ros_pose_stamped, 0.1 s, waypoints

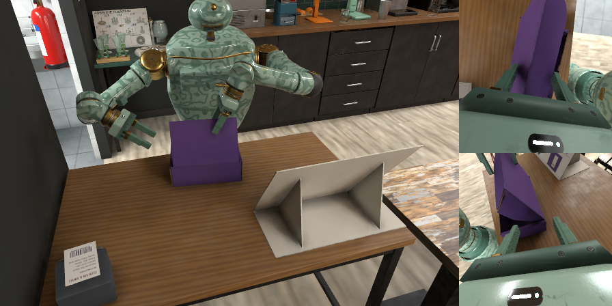R 545 -249 180, 14 81 -57, 99 -14 4, 68. L 506 -29 192, 4 -48 -88, -100 -1 -4, 68. Base. Camera 1506 -111 739, -83 11 -55, 14 99 -1
right_pose: {position: {x: 0.5445, y: -0.2486, z: 0.1805}, orientation: {x: -0.664, y: -0.589, z: -0.360, w: 0.288}}
right_gripper: {position: 0.0679}
left_pose: {position: {x: 0.5063, y: -0.0293, z: 0.1919}, orientation: {x: 0.684, y: -0.686, z: 0.190, w: 0.160}}
left_gripper: {position: 0.0680}
base: {forward: 0.0000, left: 0.0000, turn_left: 0.000}

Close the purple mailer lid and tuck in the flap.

right_pose: {position: {x: 0.5446, y: -0.2482, z: 0.1798}, orientation: {x: -0.664, y: -0.589, z: -0.360, w: 0.287}}
left_pose: {position: {x: 0.4873, y: -0.0263, z: 0.1554}, orientation: {x: 0.694, y: -0.673, z: 0.227, w: 0.118}}
left_gripper: {position: 0.0740}
base: {forward: -0.0002, left: -0.0003, turn_left: 0.001}
